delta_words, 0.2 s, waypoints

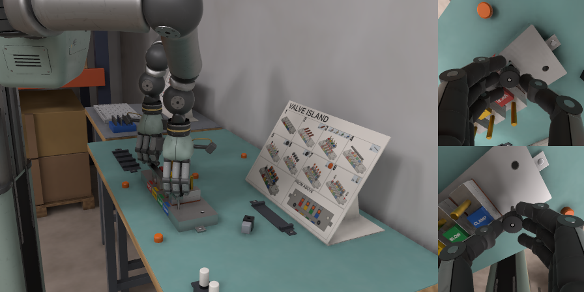R -89 439 952, 0 100 1, -7 1 -100, 22, tips 0 -19 144, 23 15 145, 0 22 147, -23 15 145. L -189 441 1161, 0 100 0, 35 0 94, 23, tips 0 19 145, 23 -15 146, 0 -22 147, -23 -15 146. Base. Camera 534, 1 32 95, 100 -4 0

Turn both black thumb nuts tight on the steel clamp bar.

R right 1 near 1 cw 29 close 15t500507497i500500500m500491497r500500500 L right 1 up 1 cw 29 close 15t500492497i500501499m500510497r500502499 B500500500
